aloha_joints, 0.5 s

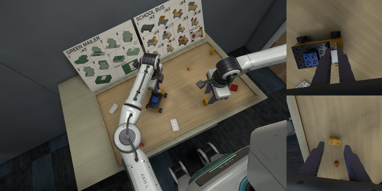R joints 113 50 -106 121 -77 84 1, 378 -196 98, 0 0 -100, 92 -38 0, 46. L joints 99 -2 -101 48 105 -88 -92, 568 0 90, 0 -1 -100, 63 -78 0, 15. Torso joints 282. Base. Camera 239 129 811, 43 -6 -90, -49 -85 -17
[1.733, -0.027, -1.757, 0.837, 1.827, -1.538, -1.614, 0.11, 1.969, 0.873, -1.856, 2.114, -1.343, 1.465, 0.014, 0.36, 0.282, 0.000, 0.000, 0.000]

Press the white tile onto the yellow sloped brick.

[1.735, -0.018, -1.755, 0.855, 1.824, -1.536, -1.604, 0.23, 1.850, 0.866, -1.917, 2.129, -1.489, 1.367, 0.046, 0.36, 0.282, 0.000, 0.000, 0.000]
